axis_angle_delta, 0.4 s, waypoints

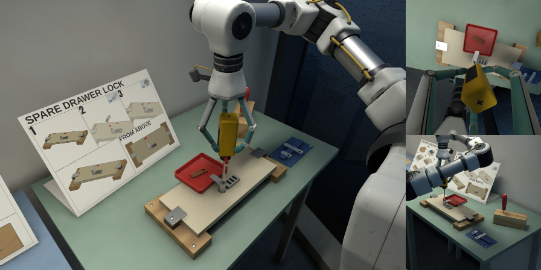R 405 -13 217, -4 -4 -100, -26 -97 5, 42, tips 0 -23 198, 25 16 199, -25 16 199. Base. Camera 83 406 625, 56 -59 -58, -71 -71 3

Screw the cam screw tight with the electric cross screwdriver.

position: 0.0 0.0 -0.1; rotation: -0.51 0.84 -0.17 0.2; gripper: 4.1; thumb: -0.1 3.1 -1.0; index: -6.0 -2.5 -3.2; middle: 5.9 -3.0 -3.5
base: 0.0 0.0 0.0
